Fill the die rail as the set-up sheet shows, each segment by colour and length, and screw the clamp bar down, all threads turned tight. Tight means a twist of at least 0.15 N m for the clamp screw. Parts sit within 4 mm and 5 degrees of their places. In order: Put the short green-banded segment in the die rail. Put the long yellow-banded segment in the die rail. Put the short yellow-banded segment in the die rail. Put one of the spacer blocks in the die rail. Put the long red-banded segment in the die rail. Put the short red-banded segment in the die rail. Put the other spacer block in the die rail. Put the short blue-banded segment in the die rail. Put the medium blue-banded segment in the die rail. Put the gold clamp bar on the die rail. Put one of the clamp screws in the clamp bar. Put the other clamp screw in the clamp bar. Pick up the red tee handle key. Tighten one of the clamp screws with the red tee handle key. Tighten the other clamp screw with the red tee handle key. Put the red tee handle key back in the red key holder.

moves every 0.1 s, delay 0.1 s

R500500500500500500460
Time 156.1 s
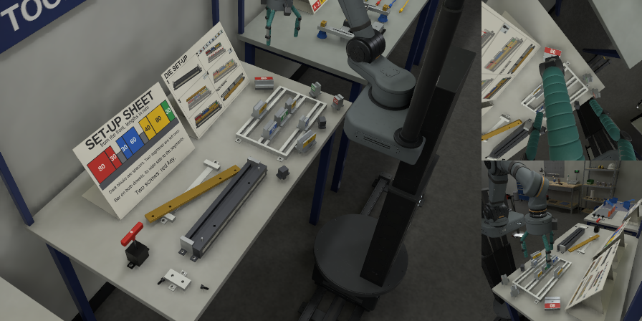C547 R538785687500600500553500585128e579693650

R504504500500500500460
R510510499500500500460
R518519499500500500460
R526527499500499500460
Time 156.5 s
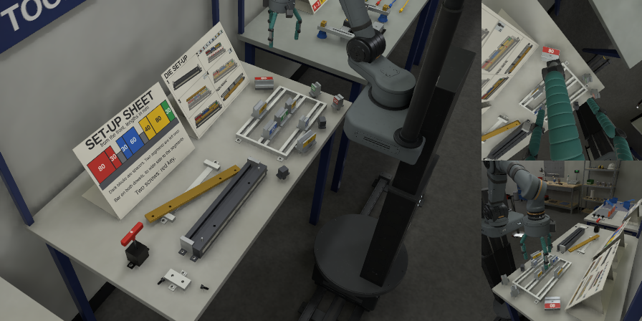C547 R541788687500600500553500585114e580693650

R532533499500499500460
R537537498500499500460
R538538498500499500462
R539539498
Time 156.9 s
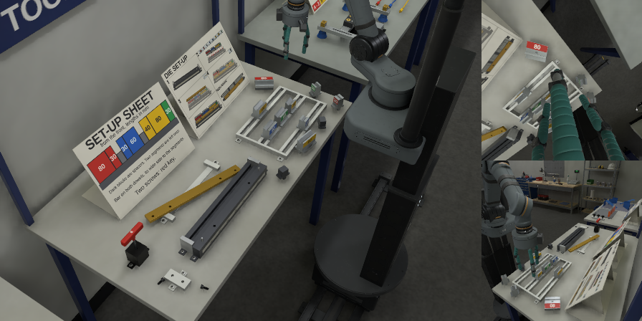C547 R556804686500600500552500585078e586692652

R538539498
R538538498500499500500
R535535498
R531531498
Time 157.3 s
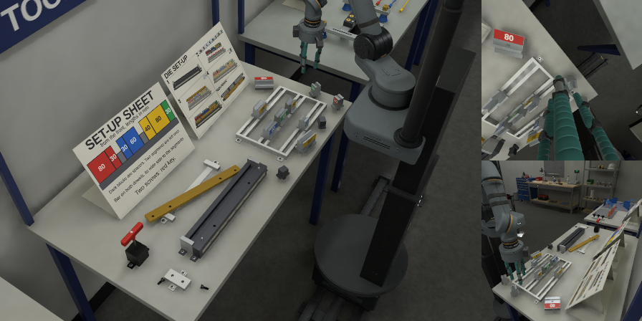C547 R572821685500600500551500586054e589696660

R524524499
R516516499500499500500
R508508499
R503503500
